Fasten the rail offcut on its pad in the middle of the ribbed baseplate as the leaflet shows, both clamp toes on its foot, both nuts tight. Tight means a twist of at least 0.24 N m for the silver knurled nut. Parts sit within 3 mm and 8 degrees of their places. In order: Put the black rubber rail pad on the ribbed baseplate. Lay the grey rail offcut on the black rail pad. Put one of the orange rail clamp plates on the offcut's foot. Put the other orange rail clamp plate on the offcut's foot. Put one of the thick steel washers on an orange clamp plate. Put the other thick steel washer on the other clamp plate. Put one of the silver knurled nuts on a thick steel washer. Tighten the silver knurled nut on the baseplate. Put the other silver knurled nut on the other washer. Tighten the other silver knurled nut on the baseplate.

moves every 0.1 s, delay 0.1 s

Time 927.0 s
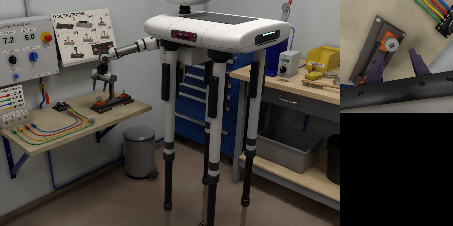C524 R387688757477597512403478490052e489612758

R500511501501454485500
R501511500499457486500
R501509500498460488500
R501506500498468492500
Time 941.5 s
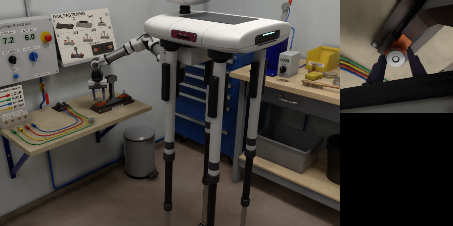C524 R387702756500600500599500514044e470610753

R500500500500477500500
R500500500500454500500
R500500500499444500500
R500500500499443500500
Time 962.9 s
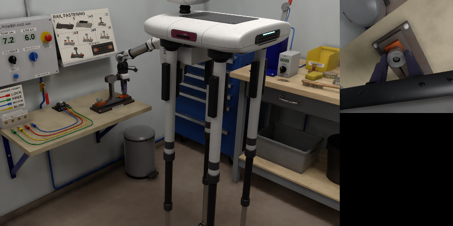C524 R422702792500600501536501407035e498608758

R500500499500527500500
R500500499500513500500
R500500500
hold
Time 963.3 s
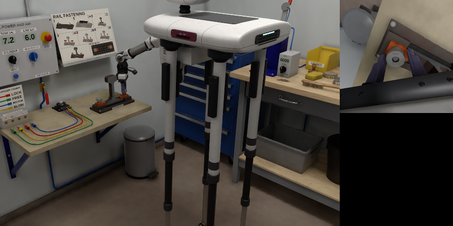C524 R421702792500600500493500400044e496605757

hold
hold
hold
R500500500500479500500
R500500500500458500500
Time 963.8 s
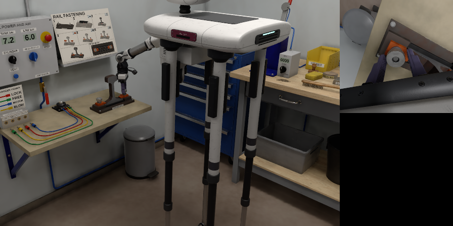C524 R421702792500600500492500400044e496605757

R500500500500449500500
R500500500500448500500
R500500500500448500500
R499500500500448500500
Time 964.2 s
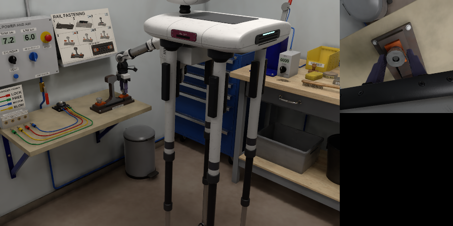C524 R421702792500600501564501423044e499609759

R500500501500448500500
R500500500500448500500
R500500500500449500500
R499500500500449500500
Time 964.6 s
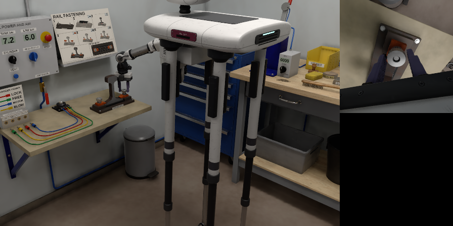C524 R421702792499600501599501489044e501613760

R500500501500448500500
R500500500500448500500
R500500500500448500500
R499500500500448501500
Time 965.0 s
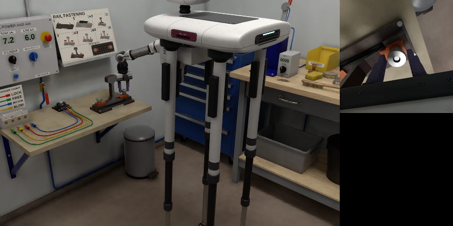C524 R421702792500600501585500553044e502616760

R500500500500448500500
R501500500500448500500
R500500500500449500500
R500500500500451500478
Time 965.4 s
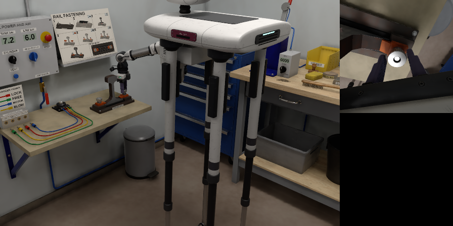C524 R421702792499600500515500599044e503619761

R499500500500463500500
R500500500500482500500
R500500500500512500500
R500500500500538500500
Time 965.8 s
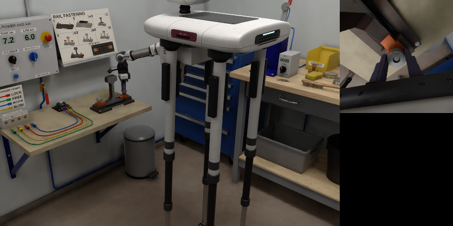C524 R421702792499600500474500597035e504621761

R500500500500550500500
R500501499500552500500
R500501499500552500500
R500501499500552500500
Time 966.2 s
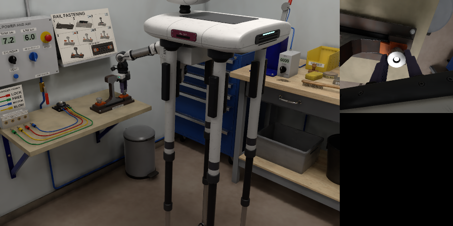C524 R421702792499600500544500590034e503619761

R500501499499552500500
R500501498499551500500
R500501498500551500500
R500501498500552500500
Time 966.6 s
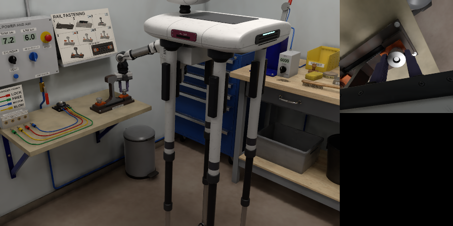C524 R421702792499600501594501534034e502616760

R500501498499552500500
R499501498499552500500
R499501498499552500500
R499501498499552500500
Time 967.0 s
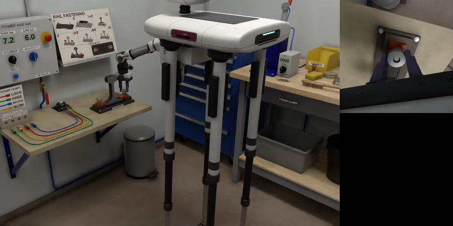C524 R422702792499600501591501459034e501613760

R499501498499551500500
R499501498499551500500
R499501498499552500500
R499501498500550500510
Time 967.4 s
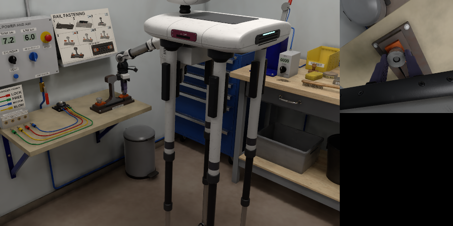C524 R422702792500600501547501412034e498609759

R499501499500537500500
R499501499499521501500
R499501499499509501500
R499501499500503500500
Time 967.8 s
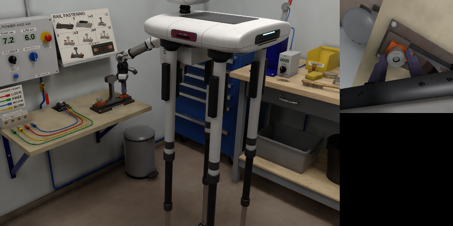C524 R421702792499600500493500400044e496606758

R500500500
hold
hold
hold
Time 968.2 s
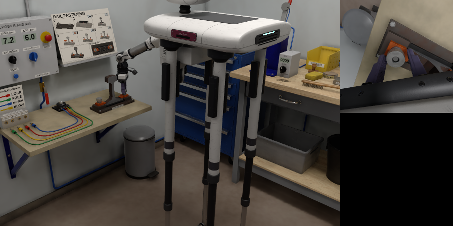C524 R421702792500600500491500400044e496606757

R500500500500478500500
R499500500500457500500
R500500500500449500500
R500500501500449500500
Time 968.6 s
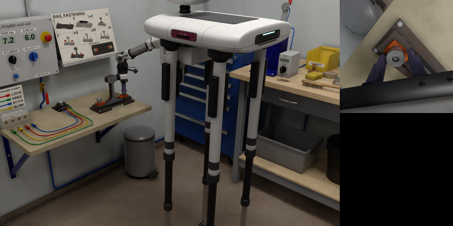C524 R421702792500600500522500402044e497607758

R500500500500448500500
R499500500500448500500
R500500500500448500500
R500500500500448500500
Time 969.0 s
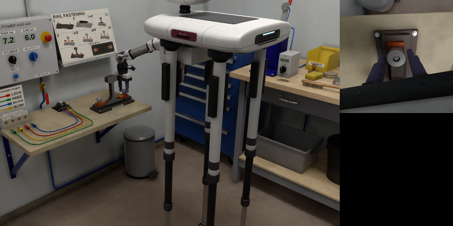C524 R421702792500600500588500453044e500611759

R500500500500448500500
R500500500500449500500
R500500500500449501500
R500500500500448501500
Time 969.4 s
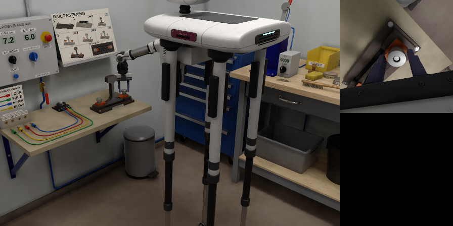C524 R421702792499600500596500527044e501615760

R500500500500448500500
R499500500500448500500
R500500500500448500500
R501500500501448500500
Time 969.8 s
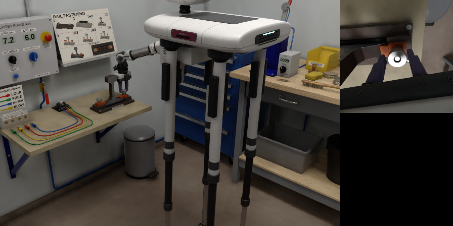C524 R421702792499600500551501586044e503618761

R500500500501449500500
R499500500500451500478
R499500500500464500500
R500500500500482500500
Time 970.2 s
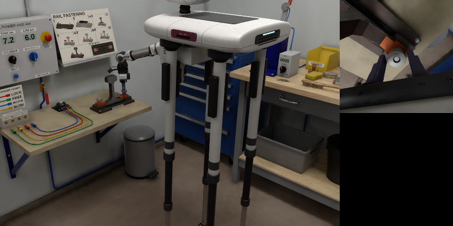C524 R421702792499600500481500598044e504621761

R500500500500511500500
R500501500499537500500
R500501500499550500500
R500501499500552500500
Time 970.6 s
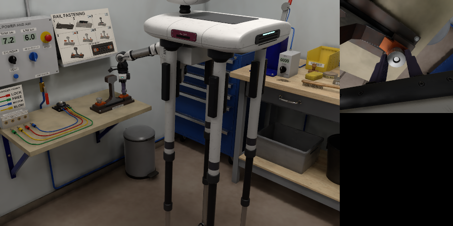C524 R421702792499600500507500600035e504621761

R500501499500552500500
R500501499499552500500
R500501499499552500500
R500501498500552500500
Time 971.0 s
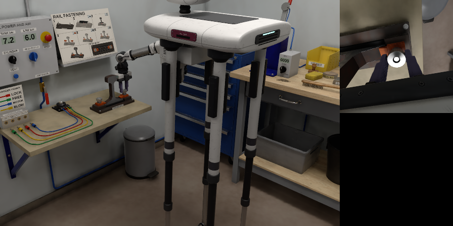C524 R421702792499600501575500567035e503618761

R500501498499552500500
R500501498499551500500
R500501498499551500500
R499501498499552500500
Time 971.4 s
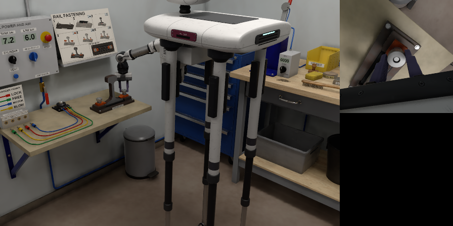C524 R422702792500600501600501497035e501615760

R499501498500552500500
R499501498500552501500
R499501498499552501500
R499501498500552500500
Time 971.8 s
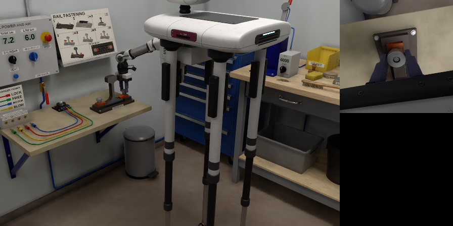C524 R422702792500600501570501428035e499611759

R499501498500552500500
R499501498500549501510
R499501499500536501509
R499501499500521500500
